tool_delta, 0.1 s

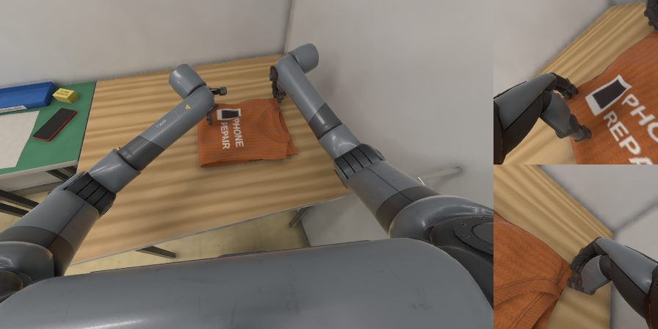R 128 530 625, 2 100 -8, -21 9 97, 16, tips 17 31 124, 25 62 124, 6 63 124, -14 63 121. L -138 518 529, 6 100 -4, 11 -5 -99, 76, tips 17 -1 124, 28 -93 125, 6 -93 125, -17 -93 121. Base. Camera 564, 0 86 50, 100 0 0

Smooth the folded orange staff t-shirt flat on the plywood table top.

R500501506500500500499t500501499i500500500m500500500r500500499 L500499508500500500501t500499501i500500500m500500500r500500500 B500500500
